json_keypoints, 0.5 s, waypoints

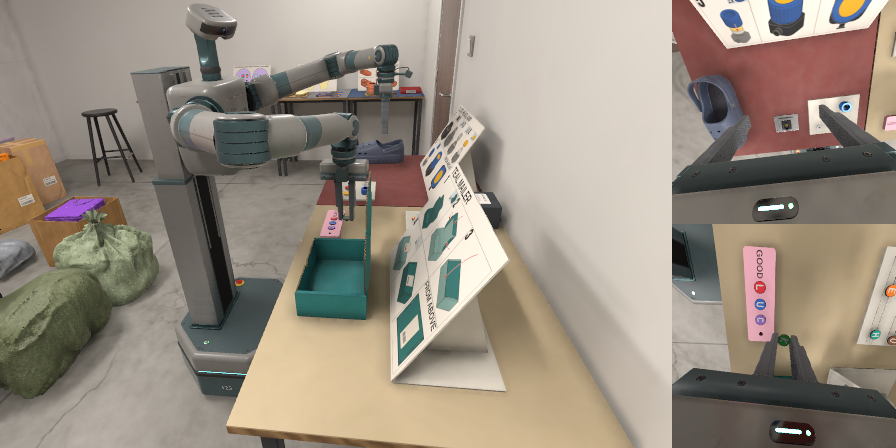R 513 -278 890, 2 0 -100, 99 -12 2, 22. L 627 242 1030, 0 0 -100, 0 -100 0, 128. Base. Camera 599 -1240 1367, -11 88 -46, 99 10 -4
{"right": {"points": [510.9, -277.9, 1010.1, 492.3, -275.6, 889.8, 533.6, -280.4, 890.5]}, "left": {"points": [627.5, 241.7, 1150.2, 627.2, 167.7, 1030.2, 627.1, 315.7, 1030.2]}, "base": [0.0, 0.0, 0.000]}

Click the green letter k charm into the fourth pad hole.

{"right": {"points": [462.2, -284.5, 1011.0, 443.4, -288.4, 891.0, 481.3, -281.5, 891.1]}, "left": {"points": [627.5, 241.5, 1150.1, 627.4, 167.6, 1030.1, 627.3, 315.6, 1030.2]}}
